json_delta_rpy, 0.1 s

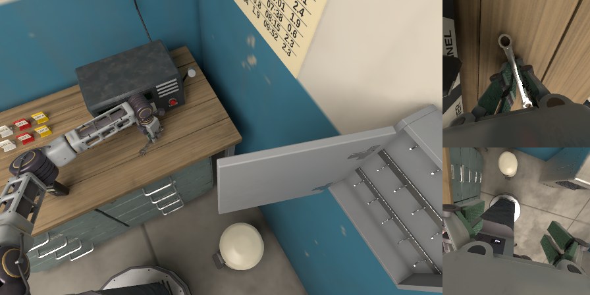R 420 -91 598, 0 0 -100, 0 -100 0, 112. L 490 671 18, 0 0 -100, 52 -86 0, 13. Camera 503 30 1089, 20 38 -90, 89 -45 0

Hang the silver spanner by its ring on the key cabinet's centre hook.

{"left": {"position": {"x": 0.3, "y": -0.7, "z": 7.6}, "grip": 0.00}}
